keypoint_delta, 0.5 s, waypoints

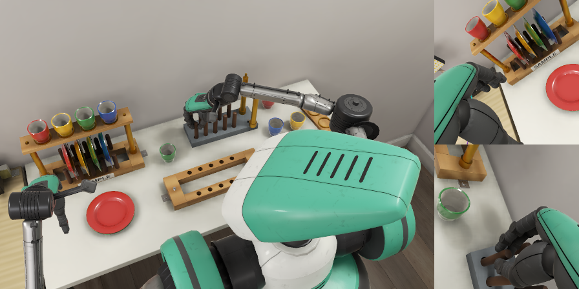R -48 1018 850, 0 100 1, -93 0 38, 6, tips 15 36 124, 24 57 126, 6 57 125, -10 40 63, -21 39 57. L -348 858 464, 0 100 0, 39 0 -92, 96, tips 15 12 123, 21 -106 124, 4 -106 125, -13 -107 122, -28 -104 102. Base. Camera 1946, 1 80 60, 100 -2 0

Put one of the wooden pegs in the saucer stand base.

R502452452496500503506501498t501509497i499494498m500496498r500501495l500501496 L500500500 B500500500
